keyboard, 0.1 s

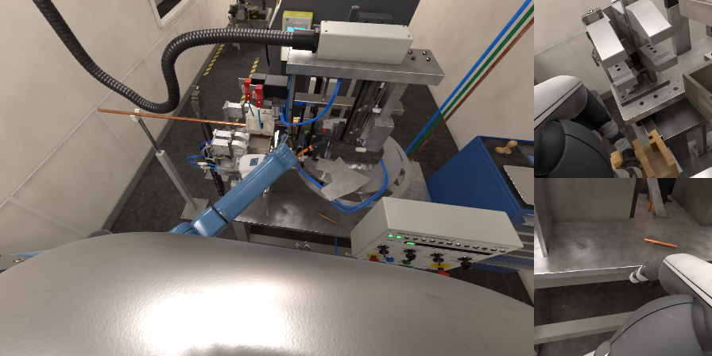R 92 1076 238, -37 91 20, 63 8 77, 136, tips 86 -28 159, 33 175 164, 6 212 151, -14 54 83, -30 53 77. L -62 813 589, 0 97 23, 99 4 -16, 9, tips 22 -45 176, 22 -88 178, 10 -64 89, -14 -61 79, -31 -59 72. Camera 1801, 0 82 57, 100 0 0

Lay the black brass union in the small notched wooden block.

L> a1 f2 x9
